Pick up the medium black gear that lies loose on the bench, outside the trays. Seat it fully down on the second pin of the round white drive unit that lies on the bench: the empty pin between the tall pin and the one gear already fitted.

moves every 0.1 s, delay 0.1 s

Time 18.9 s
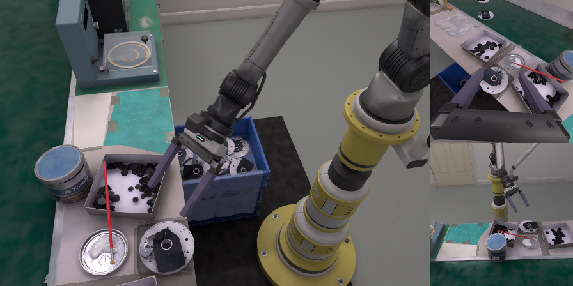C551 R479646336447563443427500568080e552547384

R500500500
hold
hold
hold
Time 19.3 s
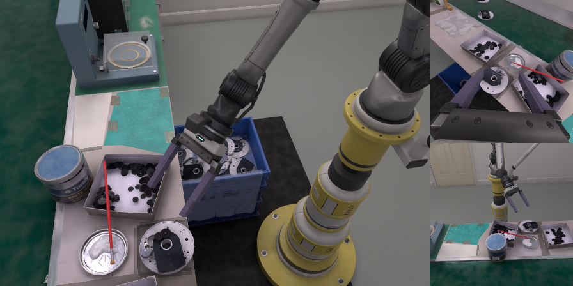C551 R479646336447563443427500568080e552547384

hold
hold
hold
hold
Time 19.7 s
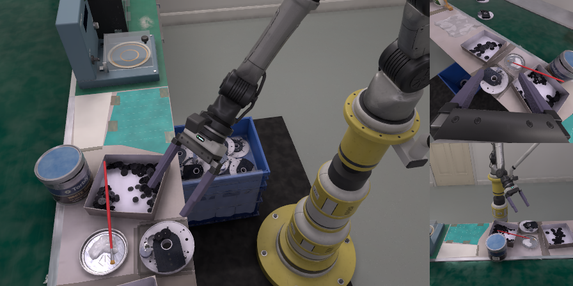C551 R479646336447563443427500568080e552547384

done
